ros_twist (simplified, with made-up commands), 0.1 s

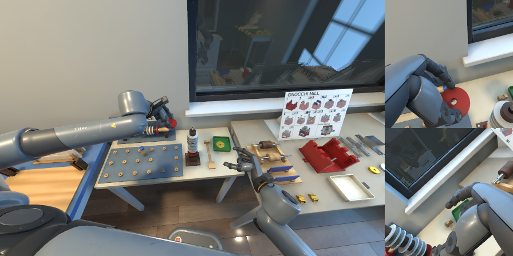R 432 -115 228, 43 84 -33, 86 -49 -13, 50, tips 16 1 123, 28 91 125, 6 44 74, -13 40 66. L 534 181 307, 10 -41 -91, -93 -37 6, 23, tips 16 -18 124, 26 -70 125, 6 -45 63, -14 -43 56. Head 8 47. Camera 129 12 715, 67 10 -73, 15 -99 0

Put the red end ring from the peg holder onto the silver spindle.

right_twist: {linear: {x: 0.000, y: 0.000, z: 0.000}, angular: {x: 0.00, y: 0.00, z: 0.00}}
right_gripper: {position: 0.050}
right_thumb: {thumb_x: 0.000, thumb_y: 0.000, thumb_z: 0.000}
right_index: {index_x: 0.000, index_y: 0.000, index_z: 0.000}
right_middle: {middle_x: 0.000, middle_y: 0.000, middle_z: 0.000}
right_ring: {ring_x: 0.000, ring_y: 0.000, ring_z: 0.000}
left_twist: {linear: {x: -0.048, y: -0.160, z: 0.026}, angular: {x: 0.00, y: 0.00, z: 0.00}}
left_gripper: {position: 0.009}
left_thumb: {thumb_x: 0.001, thumb_y: -0.030, thumb_z: -0.010}
left_index: {index_x: 0.000, index_y: 0.020, index_z: -0.010}
left_middle: {middle_x: 0.000, middle_y: 0.000, middle_z: 0.000}
left_ring: {ring_x: 0.000, ring_y: 0.000, ring_z: 0.000}
head: {pan: 0.00, tilt: 0.00}
